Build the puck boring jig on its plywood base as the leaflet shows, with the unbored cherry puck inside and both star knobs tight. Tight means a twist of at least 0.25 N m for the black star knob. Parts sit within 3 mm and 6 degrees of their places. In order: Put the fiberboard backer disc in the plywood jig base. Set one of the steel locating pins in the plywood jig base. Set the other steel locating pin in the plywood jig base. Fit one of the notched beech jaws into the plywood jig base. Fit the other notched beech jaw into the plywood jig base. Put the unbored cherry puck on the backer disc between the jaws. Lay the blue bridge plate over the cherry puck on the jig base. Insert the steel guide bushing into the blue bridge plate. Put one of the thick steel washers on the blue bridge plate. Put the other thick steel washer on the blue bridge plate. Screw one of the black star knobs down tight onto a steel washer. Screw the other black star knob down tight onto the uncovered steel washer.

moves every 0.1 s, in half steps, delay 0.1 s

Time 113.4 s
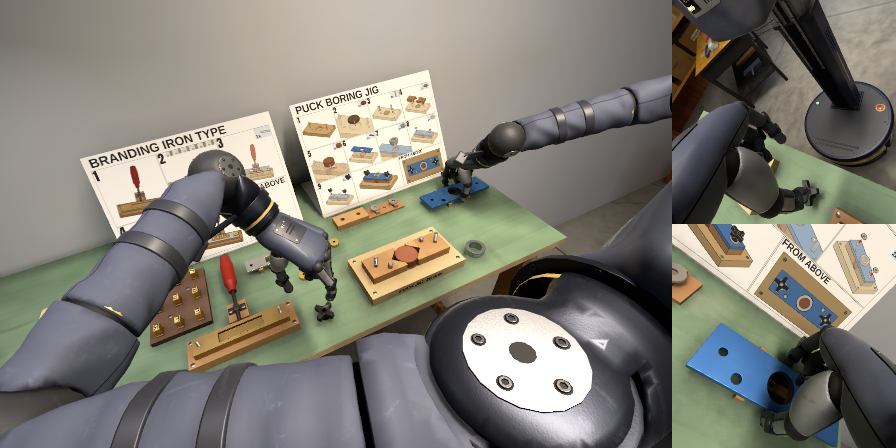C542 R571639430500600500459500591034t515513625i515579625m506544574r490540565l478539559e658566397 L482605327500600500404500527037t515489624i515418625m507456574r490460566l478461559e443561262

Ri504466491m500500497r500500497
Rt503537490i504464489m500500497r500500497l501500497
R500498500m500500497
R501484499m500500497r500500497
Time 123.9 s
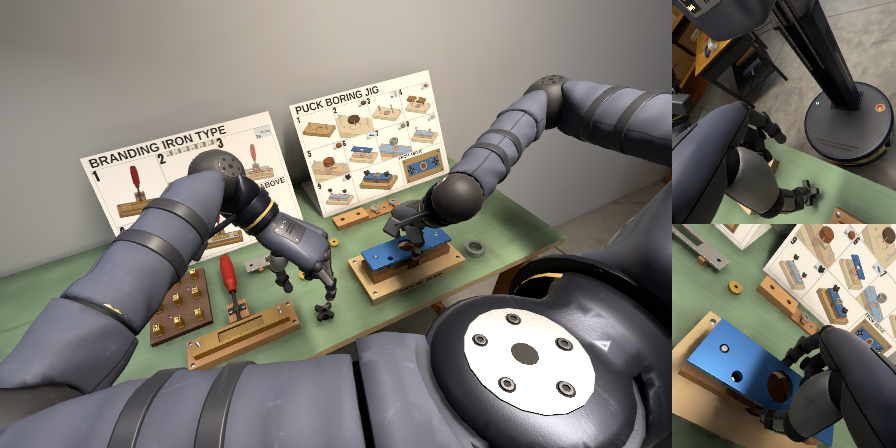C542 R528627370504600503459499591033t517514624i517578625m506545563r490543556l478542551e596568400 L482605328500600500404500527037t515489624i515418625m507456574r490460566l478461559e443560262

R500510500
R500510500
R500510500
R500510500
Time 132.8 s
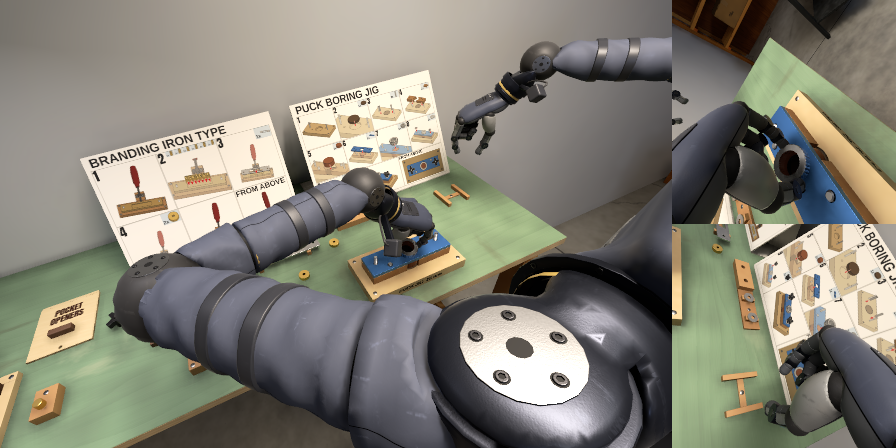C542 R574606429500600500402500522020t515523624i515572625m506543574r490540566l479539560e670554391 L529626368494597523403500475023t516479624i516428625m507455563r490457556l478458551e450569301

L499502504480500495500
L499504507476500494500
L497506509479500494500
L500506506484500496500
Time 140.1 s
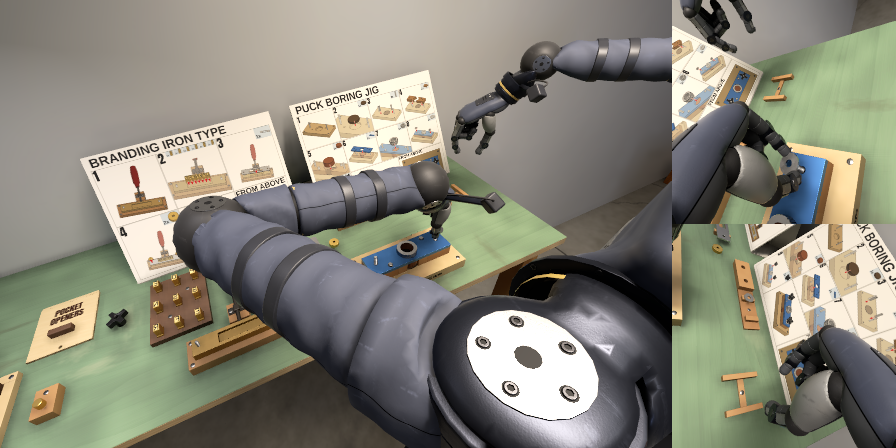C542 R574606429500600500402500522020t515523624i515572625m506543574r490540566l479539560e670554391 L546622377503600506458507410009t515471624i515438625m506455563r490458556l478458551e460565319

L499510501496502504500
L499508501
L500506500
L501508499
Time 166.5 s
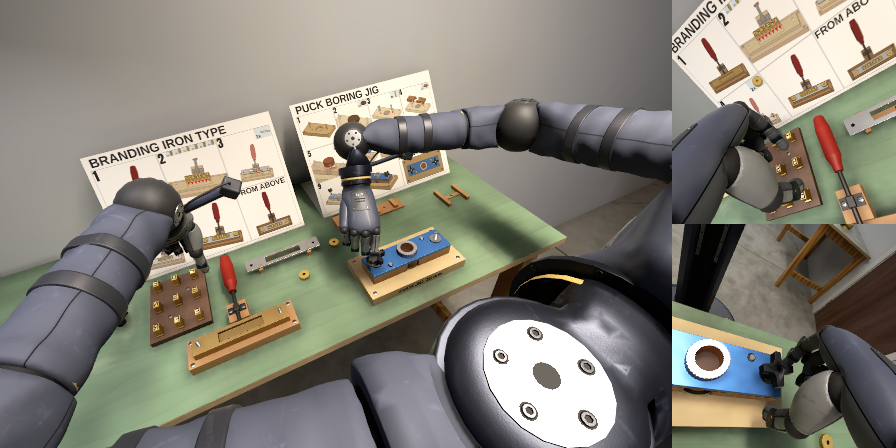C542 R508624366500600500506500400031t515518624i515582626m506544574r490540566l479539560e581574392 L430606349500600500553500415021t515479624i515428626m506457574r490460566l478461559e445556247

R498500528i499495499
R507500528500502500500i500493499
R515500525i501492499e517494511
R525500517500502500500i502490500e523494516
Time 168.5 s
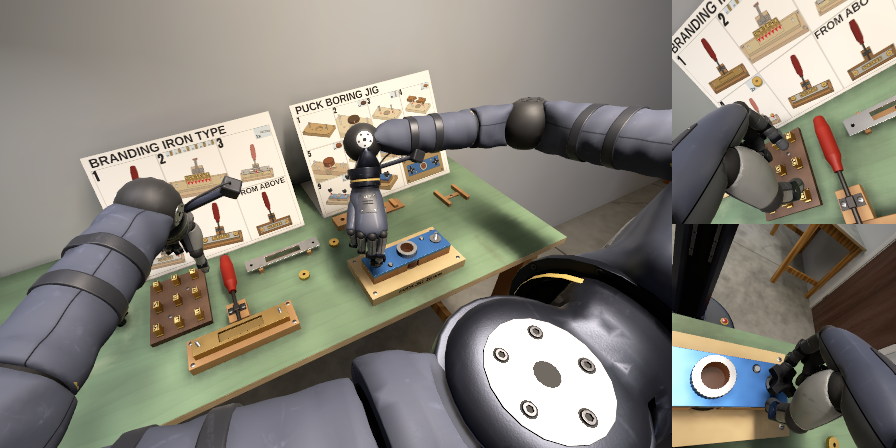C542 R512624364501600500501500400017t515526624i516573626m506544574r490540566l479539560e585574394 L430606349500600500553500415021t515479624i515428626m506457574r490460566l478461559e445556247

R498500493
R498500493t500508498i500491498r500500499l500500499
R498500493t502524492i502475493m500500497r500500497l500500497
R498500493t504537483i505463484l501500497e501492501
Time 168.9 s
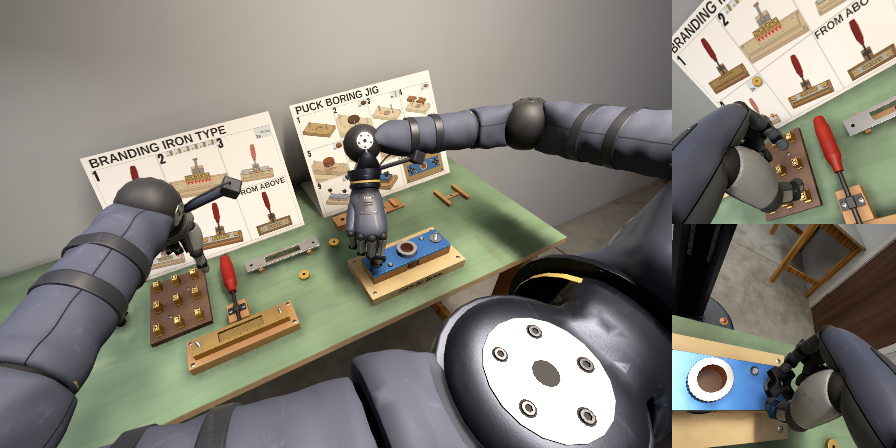C542 R511624363500600500500500400014t515528624i516569625m506544574r490540566l478539559e585575394 L430606349500600500553500415021t515479624i515428626m506457574r490460566l478461559e445556247

R501500496t505535483i505465484m500500497r500500497e499494501
Rt505531485i505470486m500500497r500500497l501501497
Rt504526489i504476490m500500497
R503498497t505529487i504473488m500500497r500500497
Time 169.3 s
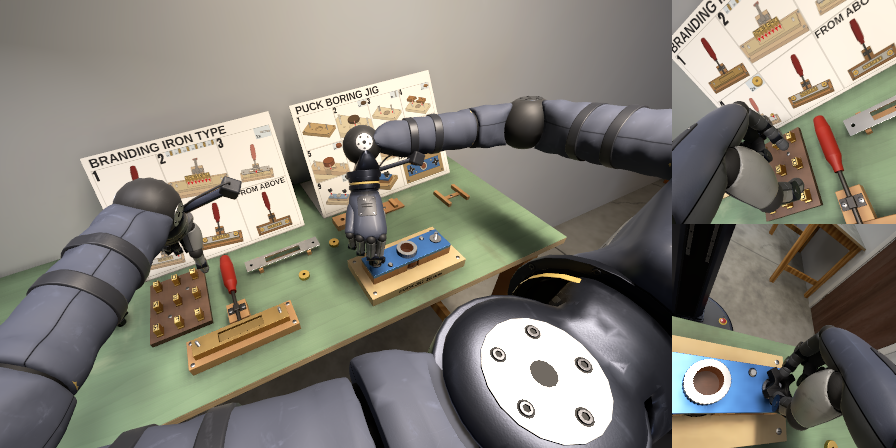C542 R511624362500600500500500400005t514534623i517563624m506544570r490540562l479540556e585574394 L430606349500600500553500415021t515479624i515428626m506457574r490460566l478461559e445556247

Rt506533484i502469485m500500497r500500497l500500498
R503498497500506500500t510534482i497470484m500500497l500500498
R499498499499532501500t511535482m500500497r500501497l500500498
R497500497500556500500m500500497l500501498
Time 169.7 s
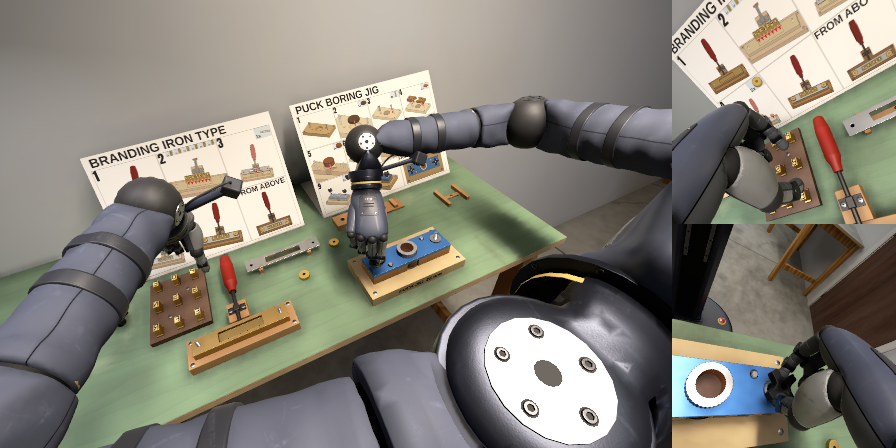C542 R512624362500600500496500400004t511534623i518562624m506544566r491540559l479540553e586574394 L430605349500600500553500415021t515479624i515428626m506457574r490460566l478461559e445556247

R497500497500572500500t511535482i504469484e560498526
R497500500500578503500t510532485i503473487m500501498r499501499
R497500500500580503500t511535482i504469484l500501499
R497500500500580500500t510529487i503476489m500501499r499501499
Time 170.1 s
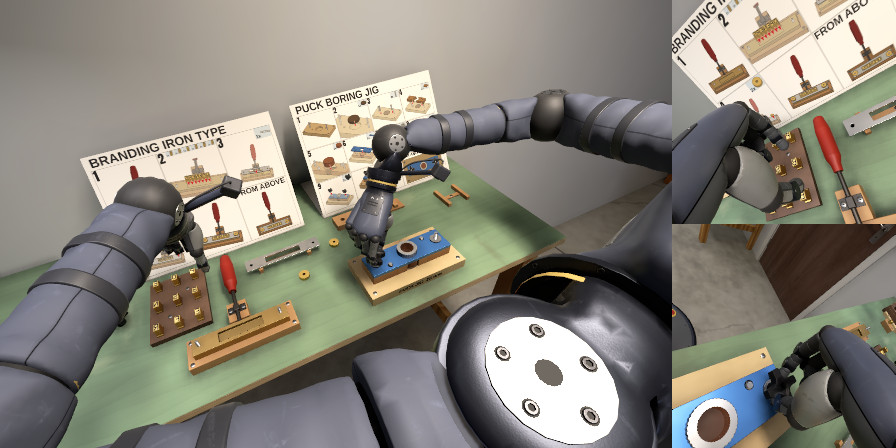C542 R512624362500600500445500416005t513534623i517562624m506544563r490541557l478541551e597574399 L430605349500600500553500415021t515479624i515428626m506457574r490460566l478461559e445555247

R497500500500576500500t509524491i502482493r500501499e537470516
R497500503499570501500t509526489i502480492
R497500503499564501500t509530487i504476490r500501499
R500500500500562500500t510533484i505472487
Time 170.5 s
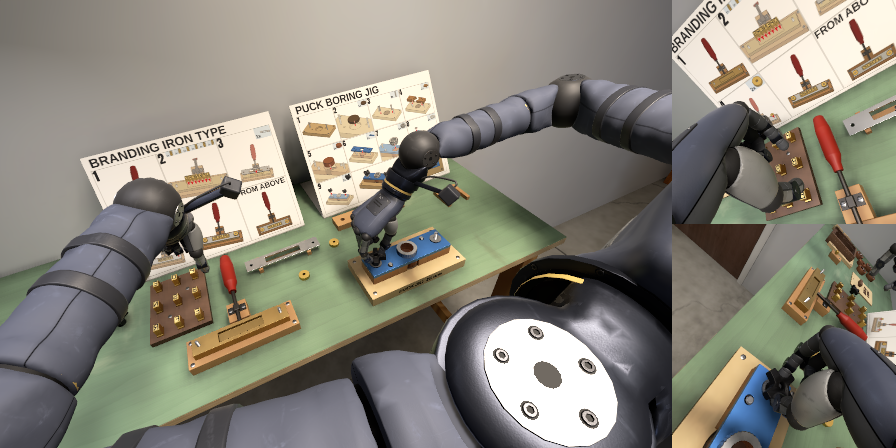C542 R512624362500600500410500456006t513533623i516562624m506545563r490542556l478542551e606569403 L430606349500600500553500415021t515479624i515428626m506457574r490460566l478461559e445556247

R499500501500560500500t510536481i506469485
R499500501500560500500t512536481i506469484
R499500501500562500500t513539480i507467483
R497500503500562500500i506466483
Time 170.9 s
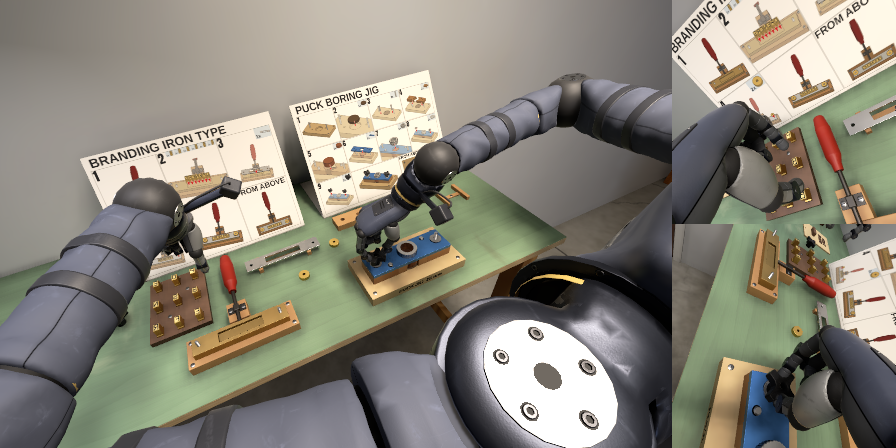C542 R512624361500600500400500498005t509534623i517562624m506545563r490543555l478542551e606569403 L430605349500600500553500415021t515479624i515428626m506457574r490460566l478461559e445556247

R499500504500562500500
R500500506501562499500t517539480e463512487
R500500506501562499500t519540479i506466482
R502500507501558499500
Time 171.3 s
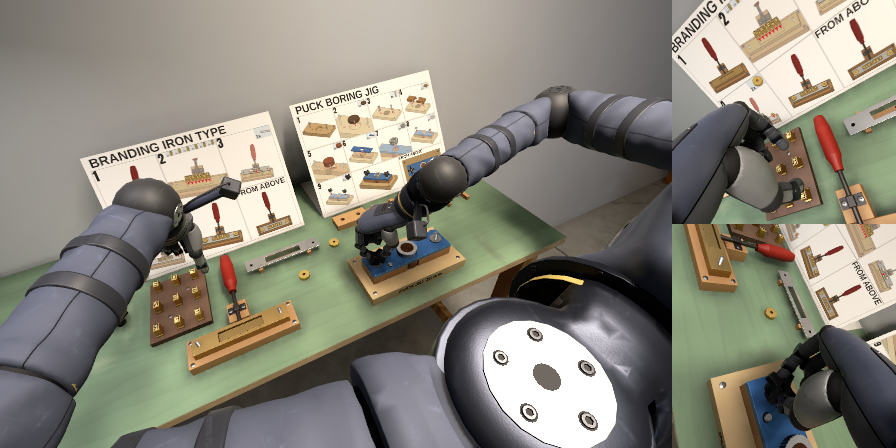C542 R511624361499600499409500541004t506534622i517561624m506545563r490543555l478542551e601573401 L430606349500600500553500415021t515479624i515428626m506457574r490460566l478461559e445556247

R502500507501544499500
R503500506503532497500t522541478
R503500506501526496500
R505500507500524497500t525541478e480496492
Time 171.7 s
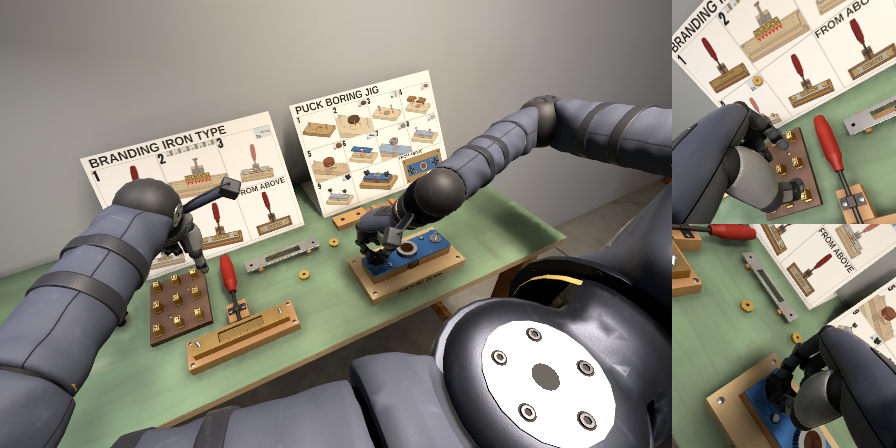C542 R511624361499600500422499563003t504535622i518561624m506545563r490543555l478542551e594576398 L429606349500600500553500415021t515479624i515428626m506457574r490460566l478461559e445556247

R505500507500524497500
R505500507503524497500
R505500507501524496500
R505500507501524496500
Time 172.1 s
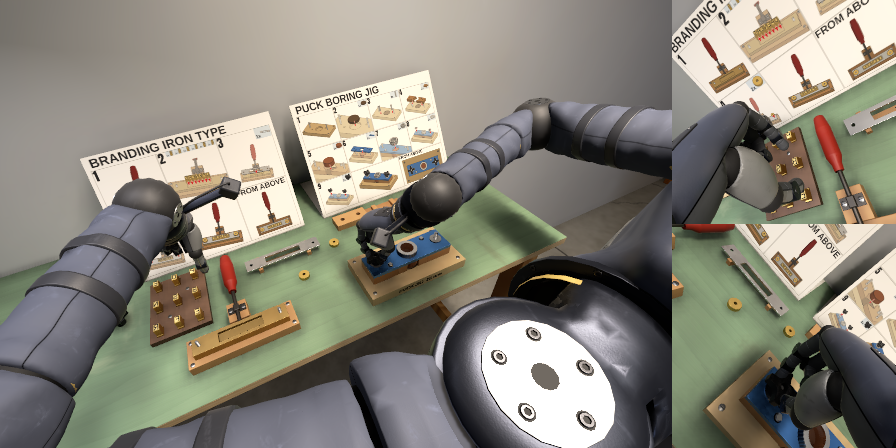C542 R511624361498600500433499574003t504535622i518561624m506545563r490543555l478542551e591576396 L429606349500600500553500415021t515479624i515428626m506457574r490460566l478461559e445556247

R505500507501524496500
R505500507501524496500i505466482
R505500507501526496500
R506500505501524496500
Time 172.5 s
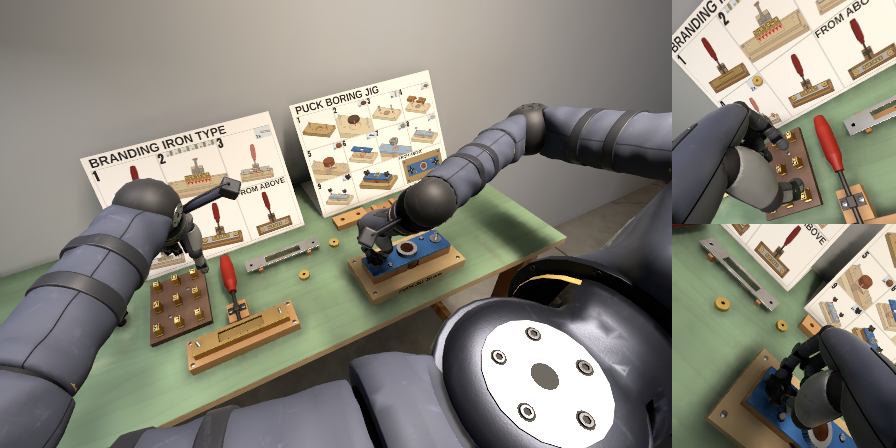C542 R511624361498600499444499583002t503535622i519560625m506545563r490543555l478542551e588578394 L429606349500600500553500415021t515479624i515428626m506457574r490460566l478461559e445556247

R506500505501516496500t527542477i505466480
hold
hold
R507500507501490496500t520531488i502472486
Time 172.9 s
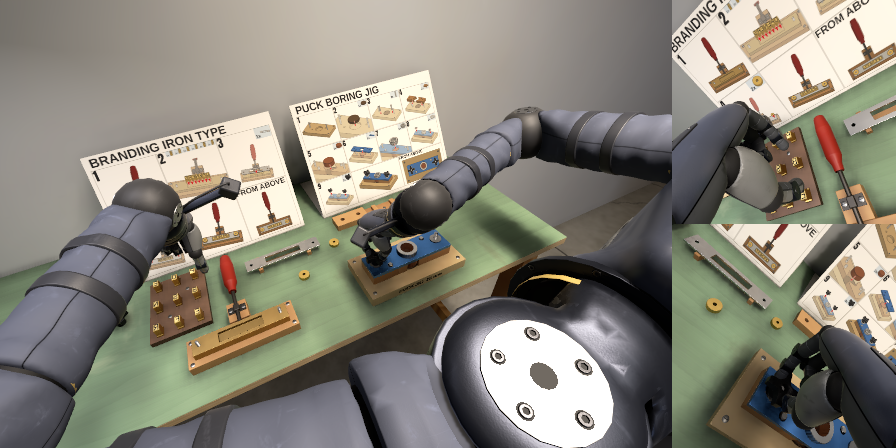C542 R510624361498600500450499586002t501536622i519560625m506545563r490543555l478542551e585579393 L429606349500600500553500415021t515479624i515428626m506457574r490460566l478461559e445556247

R507498507501474496500t507509498i500492497
R506496505501468496500t499499500i500501500e526482519
R506496505501466496500t498499499i500502500e525480517
R504496504500464497500t498498499i500503500e526480516
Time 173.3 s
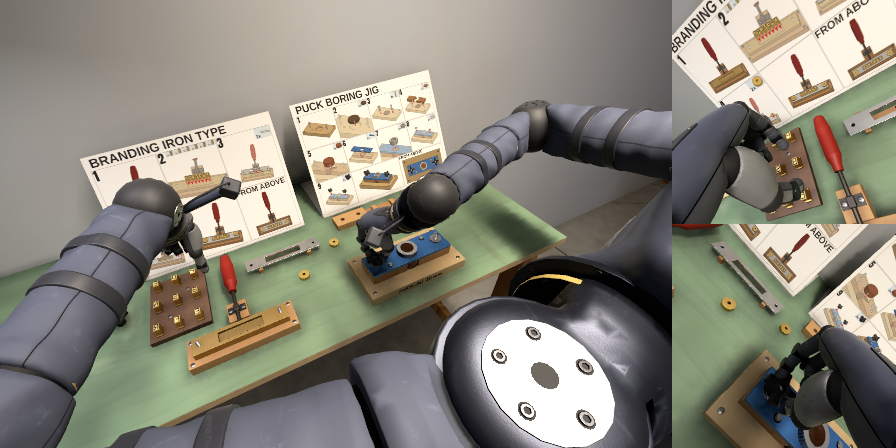C542 R511624361499600500434499575005t503533623i519561625m506545563r490543555l478542551e589577395 L430606349500600500553500415021t515479624i515428626m506457574r490460566l478461559e445556247

R504496504500466497500t500496499i500504500m500500501r500500501
R503498503501478499500t506486501i498513500m500499505r500499502l500499501
Rt511486501i497516500m500498507r500498506l501498505
Rt511489502i496515500m500498508r500499504l500498504
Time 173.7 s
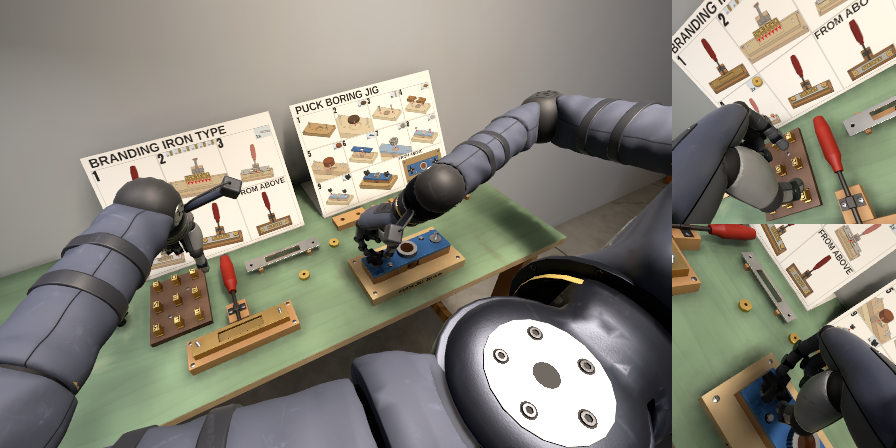C542 R511623362500600501421499561018t505524623i518570625m506544565r490542557l478541551e594574398 L430605349500600500553500415021t515479624i515428626m506457574r490460566l478461559e445556247

R501500499t507498501i497503500m500500506r500499506l501498506
R501496499t503502501i499496500m500501504r500499504 L499500499
R501484501i500494500m500501503r500499505l501500504 L493502499500494500500
R504470504i500496500r500500502l500500502 L483504498500486500500
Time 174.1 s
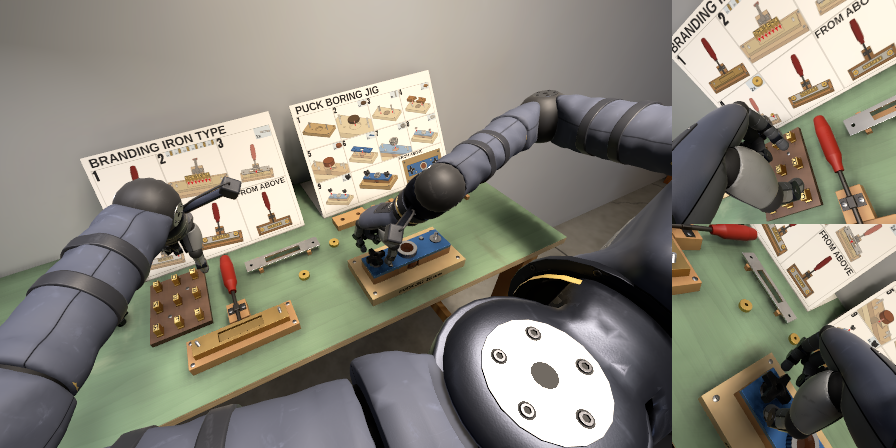C542 R511623362500600501421500561026t514519624i515576625m506544573r490540564l479539558e594574398 L429606349500600500553500415021t515479624i515428626m506457574r490460566l478461559e445556247

R521462519r500500502 L469508496500478500500
R538458538 L456512492500472500500
R557464556499498499500 L449516491500466500500
R569476567e601480526 L446516491500464500500
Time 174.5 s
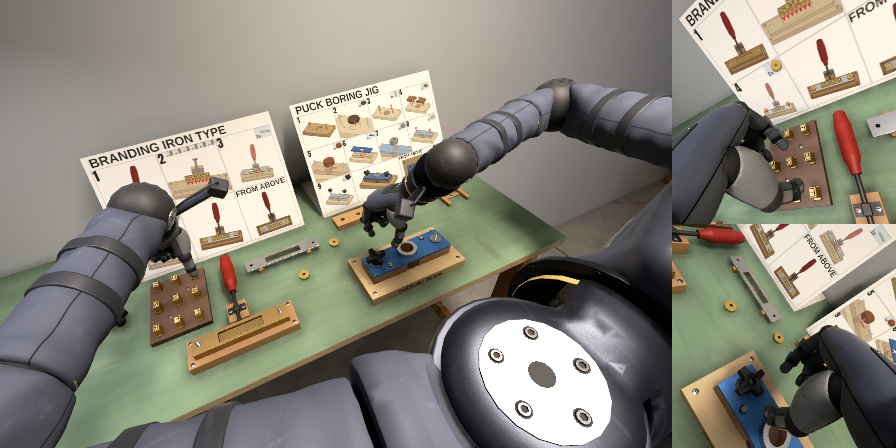C542 R517614367500600501420500561024t515520624i515574625m506544574r490540566l478539559e600570401 L421608348500600500567500426021t515479624i515428626m506457574r490460566l478461559e445556248

R575486572e608482519 L445516492499462501500
R575488572e611486510 L443516491499462501500
R573492571e615492503 L443518488500462500500
R573494571500498500500e610490493 L442516489500462500500
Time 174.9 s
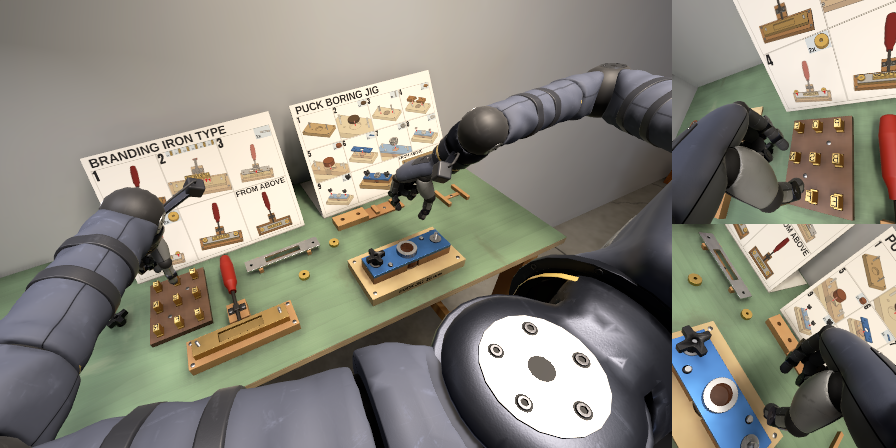C542 R533611383500600500420500560024t515520624i515574625m506544574r490540566l478539559e622566405 L409612346500600500585500448021t515479624i515428626m506457574r490460566l478461559e444556252

R575496572e608486486 L442516489499462501500
R574494574 L445516492500462503500
R574494574 L444518489501462501500
R575494572 L444520489500462500500
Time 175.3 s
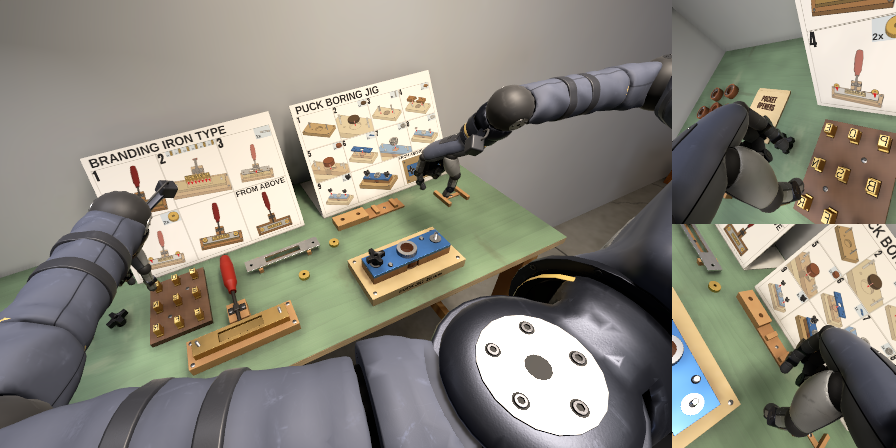C542 R549610399500600500419500559024t515520624i515574625m506544574r490540566l478539559e646564402 L397615344500600500597500474021t515479624i515428626m506457574r490460566l478461559e443557258

R573492571499498499500 L443520491499462501500
R575494572 L446522491499462501500
R574494574 L446524491500462500500e500504547
R574494574 L449528491501462501500e502506551
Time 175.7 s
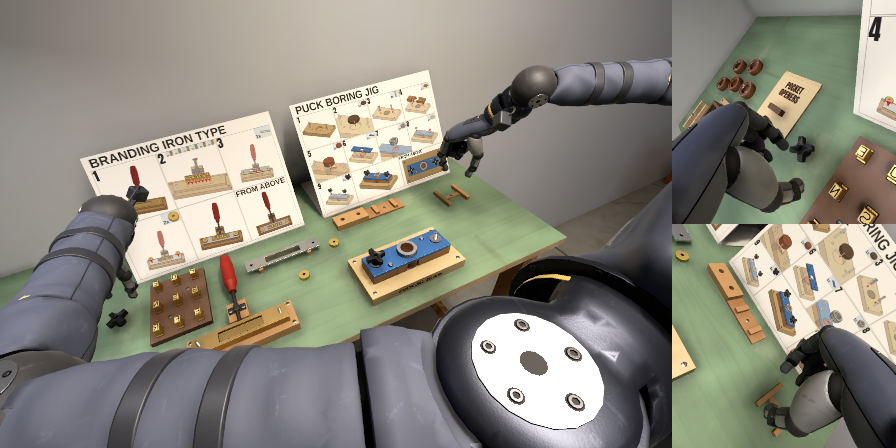C542 R565609414501600499419501558024t515520624i515574625m506544574r490540566l478539559e664562395 L385620341501600500600499503021t515479624i515428626m506457574r490460566l478461559e442559267

R573494571 L456530492500464503500
R573494571500498500500 L464534494499468501500
R568494565 L479532497500478500500
R559494557 L492524500500488500500
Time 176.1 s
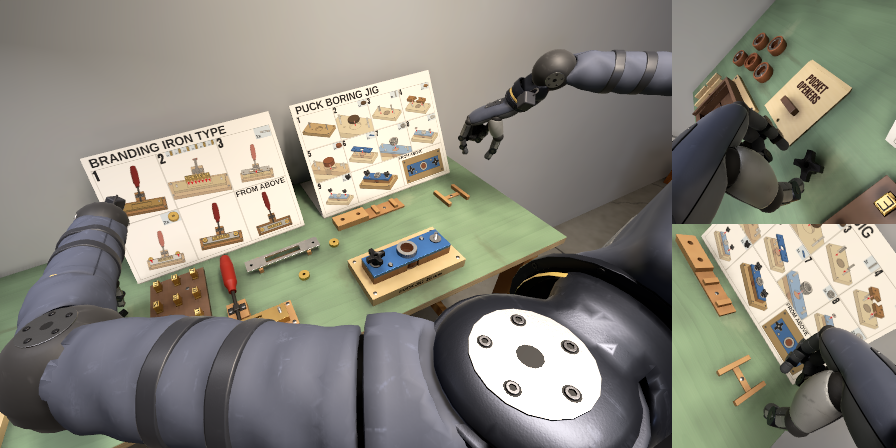C542 R581607430500600499418501558024t515520624i515574625m506544574r490540566l478539559e674560388 L376627340500600500596500528021t515479624i515428626m506457574r490460566l478461559e443561279

R544496541 L499514499499494501500
R529496527
R515498514
hold
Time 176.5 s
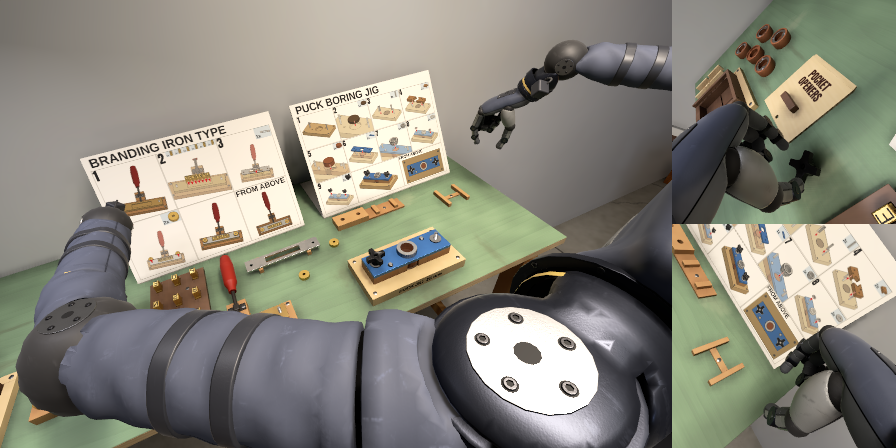C542 R589607438500600499418501558024t515520624i515574625m506544574r490540566l478539559e678560385 L375630340500600500595500531021t515479624i515428626m506457574r490460566l478461559e444563282

R500500500500500500500
hold
L500500500
L500510503
L499522504
L499528504
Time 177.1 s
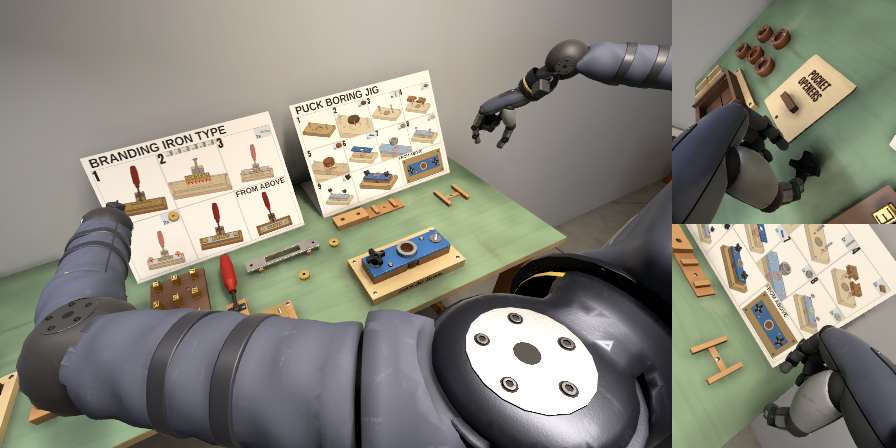C542 R590607438500600499418501558024t515520624i515574625m506544574r490540566l478539559e678560384 L375630340500600500595500531021t515479624i515428626m506457574r490460566l478461559e444564282

L500526503t500496500i499505500
L500522500t500495500
L500520500t500495500i500506500
L500512500t500496500i500507500
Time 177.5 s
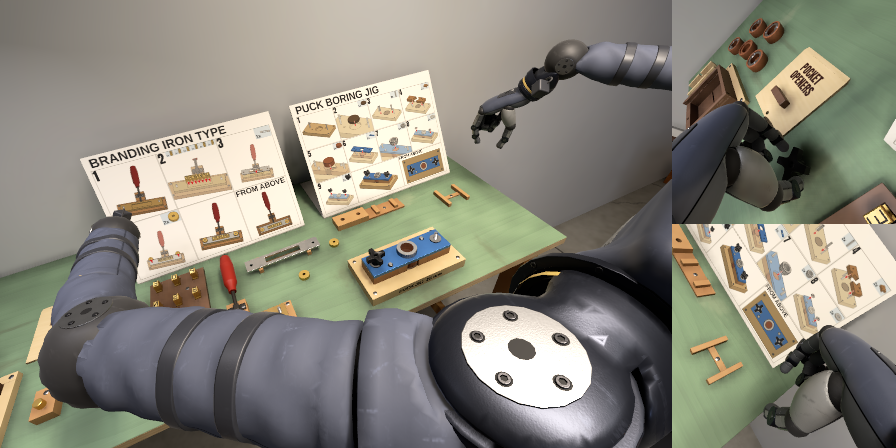C542 R590607438500600499418501558024t515520624i515574625m506544574r490540566l478539559e678560384 L375636341500600500595500531017t515476624i515431626m506457574r490460566l478461559e444566284

Lt500496500i501507500
Lt500496500i501507500
Lt500496500i501507500
Lt500496499i500506498
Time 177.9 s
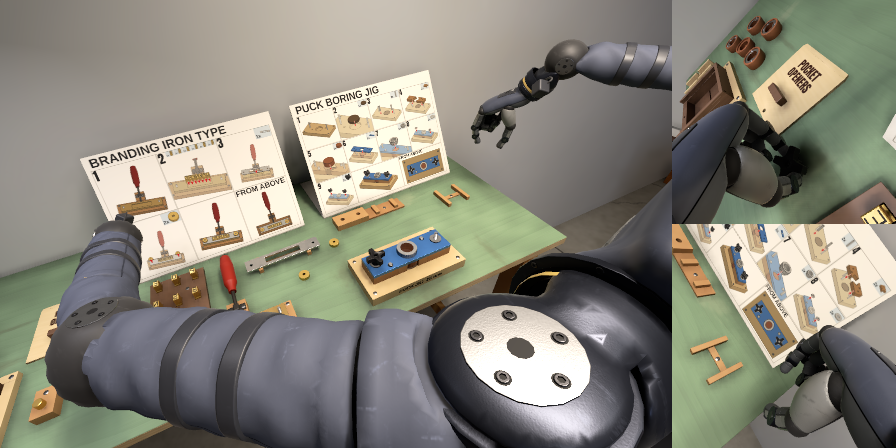C542 R590607438500600499418501558024t515520624i515574625m506544574r490540566l478539559e678560384 L375638341500600500595500531010t515472624i516438626m506457574r490460566l478461559e445567285

Lt501488496i502513495m500500498r500499498l501499498
Lt502480493i503519492m500500497r500500497
Lt502478493i503520492l501499497
R500500500 L500496500t502478493i504520492m500500497r500500497
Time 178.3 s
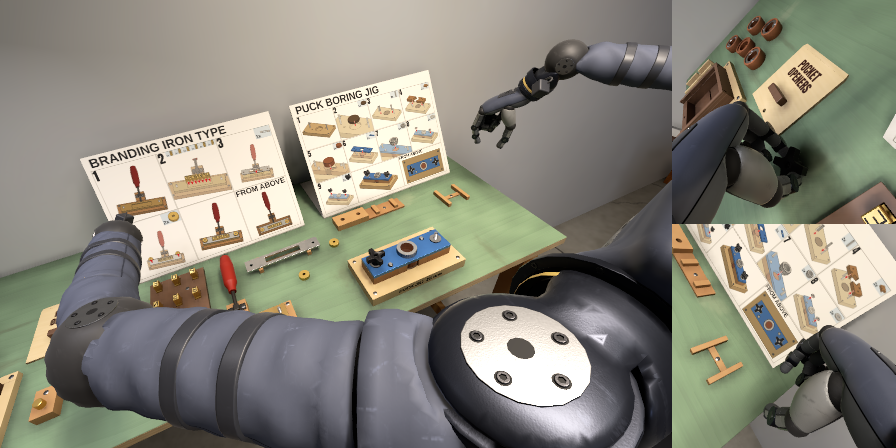C542 R590607438500600499418501558024t515520624i515574625m506544574r490540566l478539559e678560384 L375638341500600500595500531007t515471624i516441625m506456573r490460564l479460558e445567285

L500484500500502500500m500500497r500500497l501500498
L504466501503506500500t502481494i503517493m500500497l500500498
L514444502500512500500m500500497r500500497l500500498
L530428503500520500500i500518493m500500497l500500498e490458452
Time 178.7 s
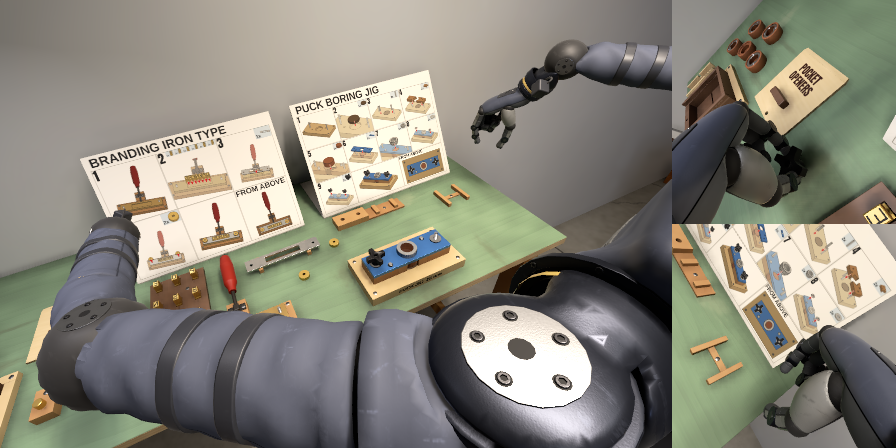C542 R589607438500600499418501558024t515520624i515574625m506544574r490540566l478539559e678560384 L375634341500600501596500529007t514470624i518440626m506456569r490460561l479460555e444566283

L556428511500524500500m500500497r500499497l500499498
L578440515500526500500t503479493i503520492m500500497l500499498
L593458521500526500500i504521492m500500497r500499498l500499498
L600474522500526497500r500499498
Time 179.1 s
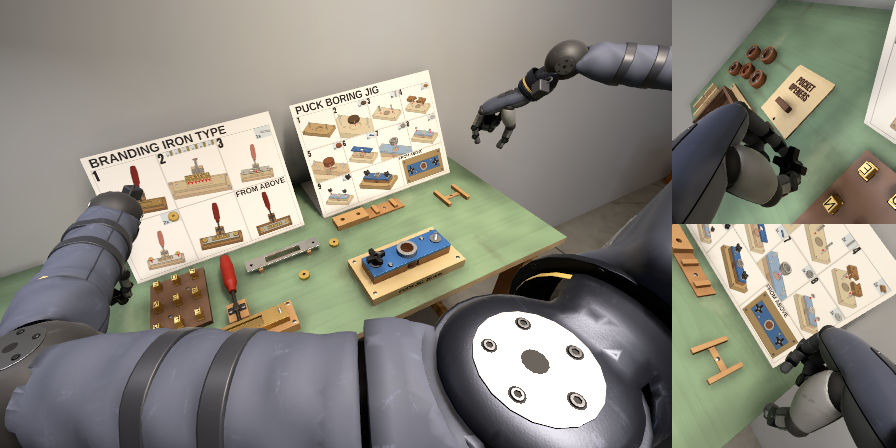C542 R590607438500600499418501558024t515520624i515574625m506544574r490540566l478539559e678560384 L384621343499600500599501516007t515470624i516440625m506456566r490460559l478459553e442558272

L604488523500528497500m500499498l500499499
L607494523499528499500
Re499500501 L607496523499528499500t503479493r500498499e501492490
L607496523501528499500
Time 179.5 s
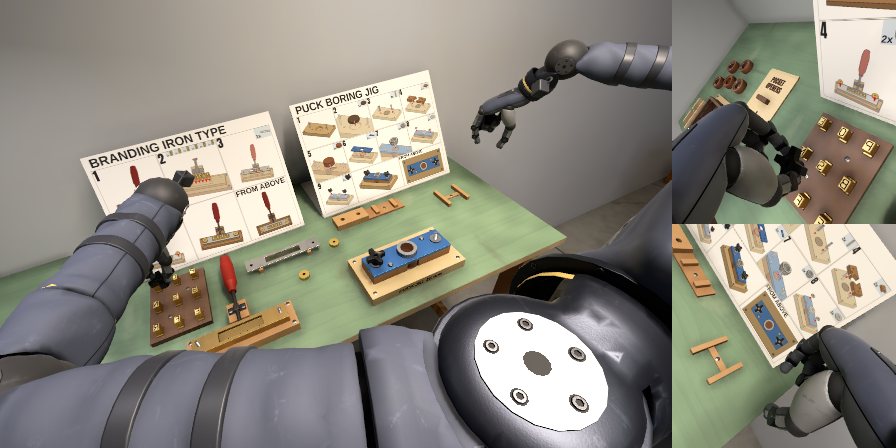C542 R589607438500600499418501558024t515520624i515574625m506544574r490540566l478539559e678560384 L408616348499600500600501493007t515470624i518440626m506455563r490458556l478458551e442557265

R500500500 L606496524501526499500
L604496523499526499500
L604496523499528499500
L607496523499528499500e501492523
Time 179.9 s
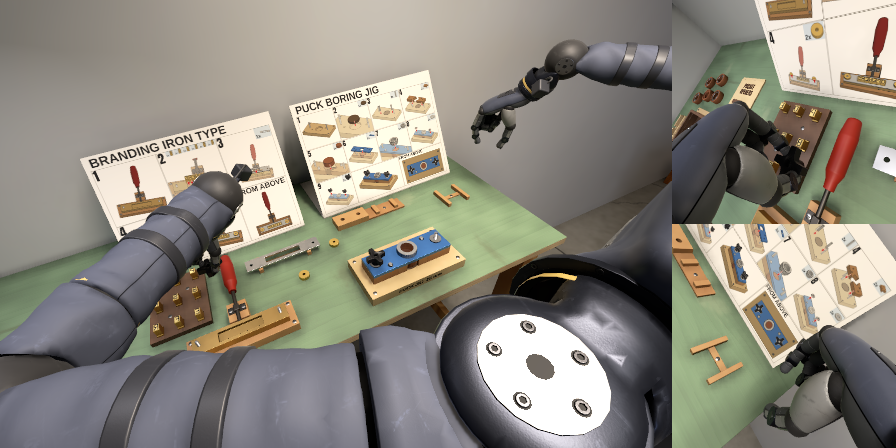C542 R590607438500600499418501558024t515520624i515574625m506544574r490540566l478539559e678560385 L431615353499600501596501473007t515470624i518440626m506455563r490457556l478458551e442557266

L607496523500526500500t504479493e500492533
L604494523500526500500e501494540
L604496523500528497500e503500544
L604496523500528497500e506496552
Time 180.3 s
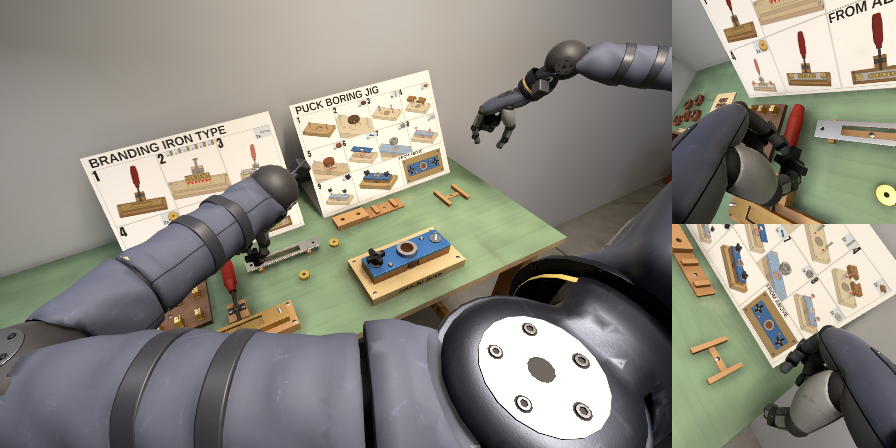C542 R590607438500600499418501558024t515520624i515574625m506544574r490540566l478539559e678561385 L454614358499600501589501454007t516470624i518440626m506455563r490457556l478458551e442556272

L604496523500526500500
L604494523500526500500
L606494521500528500500t505479493
L606496521500528500500e520494573
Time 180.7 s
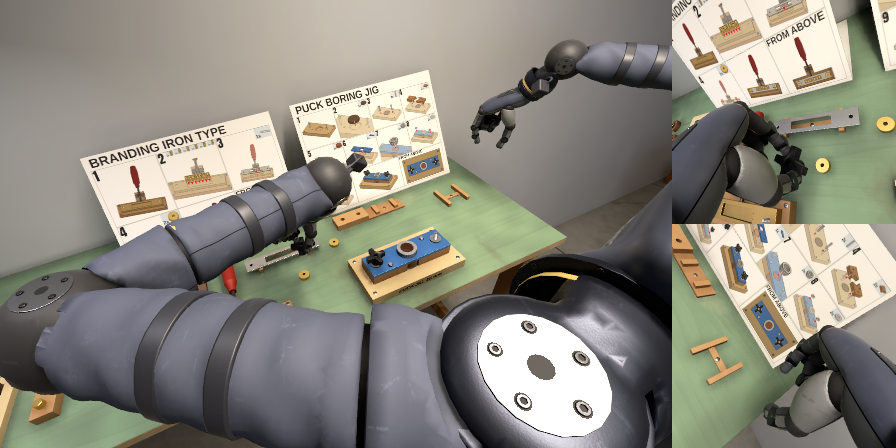C542 R589607438500600499418501558024t515520624i515574625m506544574r490540566l478539559e678560385 L477613362499600501578501437007t516470624i518440626m506455563r490457556l478458551e444555285

L604496523499528499500e525492575
Re503498500 L604494523499526499500e530494580
L606494521500526500500e537498581
L604492523501528499500e544496579
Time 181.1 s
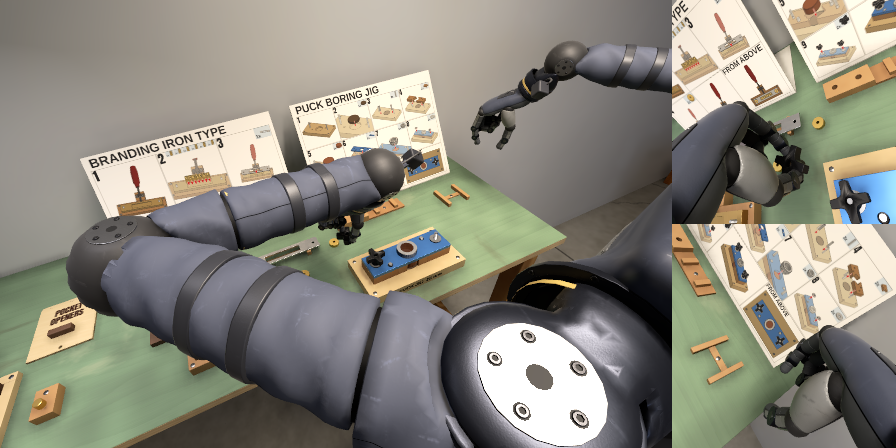C542 R590607438501600499418501558024t515520624i515574625m506544574r490540566l478539559e678561385 L500612367499600500563501423007t518470624i518440626m506455563r490457556l478458551e449554301

L604498520501528499500e545500575
L604496523501528499500e555498576
L604500523500526500500e555502573
L603502522500526500500e559504569
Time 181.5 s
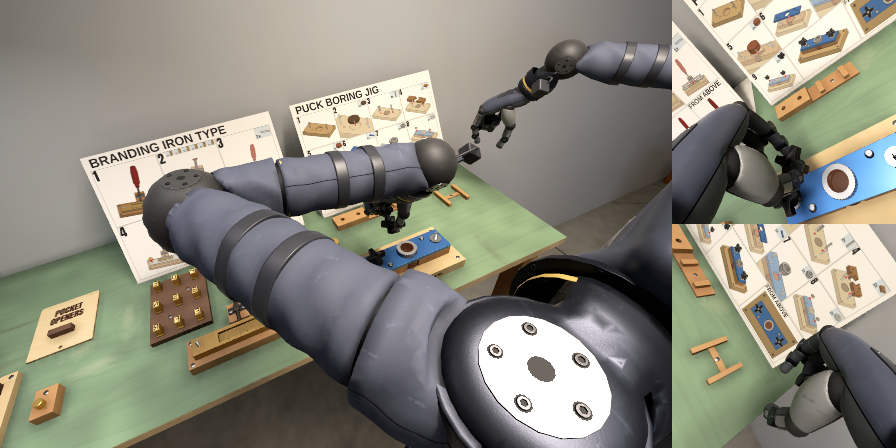C542 R589607438500600499418501558024t515520624i515574625m506544574r490540566l478539559e678560385 L522611372500600501546501411007t518470624i518440626m506455563r490457556l478458551e459554319

L594512519500524500500e559506560
L580522517501522499500
L550528511500516497500
L523528505500510500500
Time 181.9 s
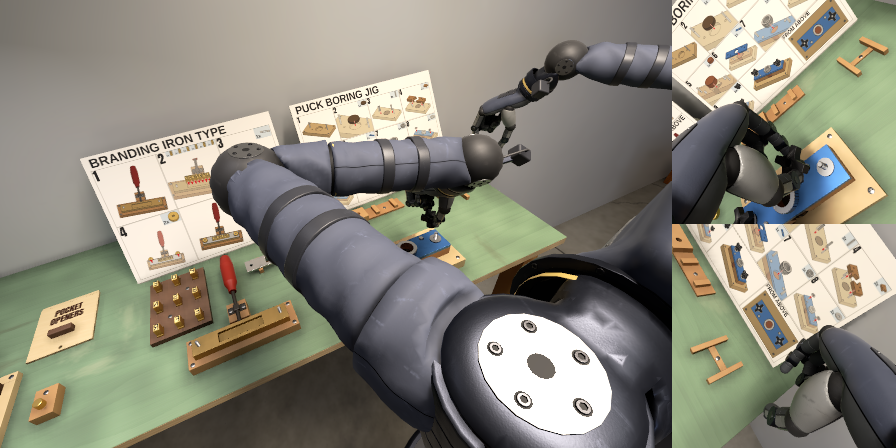C542 R590607438500600499418501558024t515520624i515574625m506544574r490540566l478539559e678560385 L543614376499600501529501404007t518470624i518440626m506455563r490457556l478458551e472555332

L507518501
L501506499501502499500
hold
hold
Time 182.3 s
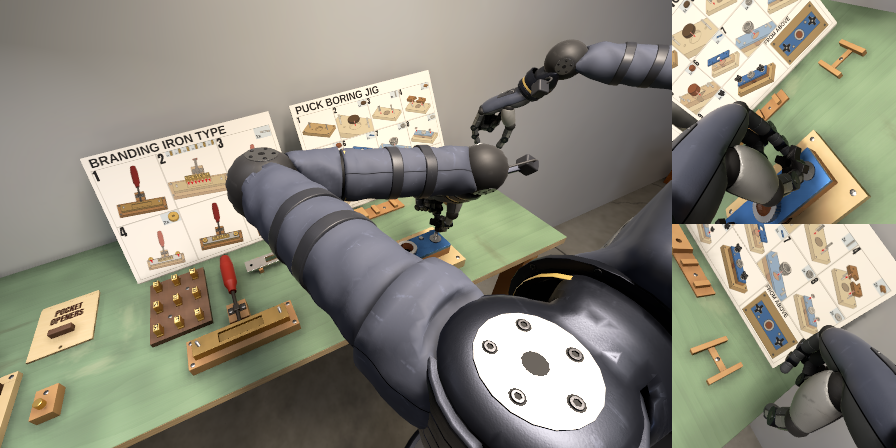C542 R589607438500600499418501558024t515520624i515574625m506544574r490540566l478539559e678560385 L546617377500600501525501403007t518470624i518440626m506455563r490457556l478458551e474558333

hold
L496504502499500501500
L496508502499498504500
L496508502
